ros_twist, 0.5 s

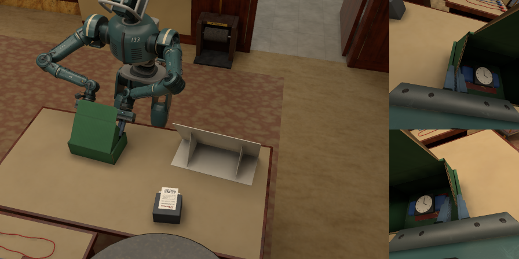R 484 -109 109, 78 2 -62, 3 -100 0, 15. L 480 106 110, 79 3 -62, 4 -100 1, 2. Base. Camera 1583 849 1470, -67 -21 -72, -32 95 2

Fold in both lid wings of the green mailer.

right_twist: {linear: {x: -0.066, y: -0.036, z: 0.058}, angular: {x: -0.01, y: 0.07, z: -0.01}}
right_gripper: {position: 0.036}
left_twist: {linear: {x: 0.000, y: 0.000, z: 0.000}, angular: {x: 0.00, y: 0.00, z: 0.00}}
left_gripper: {position: 0.000}
cmd_vel: {linear: {x: 0.000, y: 0.000}, angular: {z: 0.000}}
